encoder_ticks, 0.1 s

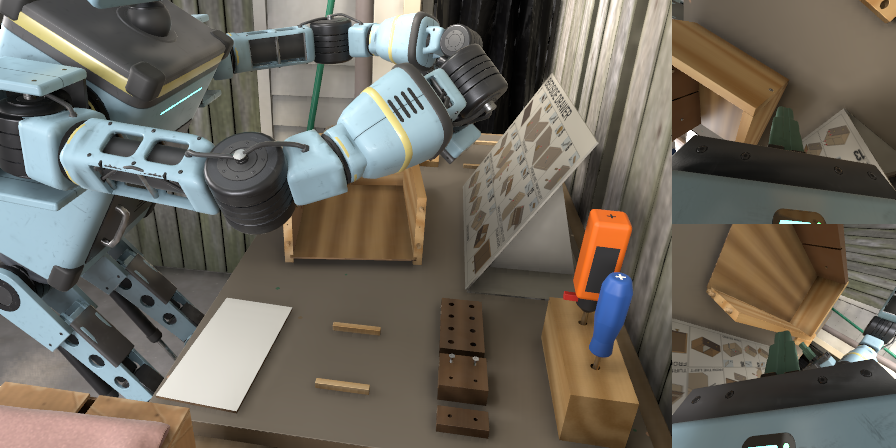R joints 115 15 -59 57 113 -97 -10, 589 -29 229, -31 64 -70, -73 30 61, 0. L joints 126 36 -91 61 111 -101 -42, 597 274 141, -26 -24 -94, 89 32 -32, 0. Torso joints 346. Base. Camera 618 -916 551, -16 87 -46, 98 18 0
3356,2216,1381,2695,3329,940,1936,0,3476,2461,1016,2744,3315,903,1571,0,346,0,0,2048

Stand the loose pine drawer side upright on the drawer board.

3397,2182,1355,2655,3312,906,1771,0,3472,2454,1028,2743,3286,895,1411,0,346,0,0,2048
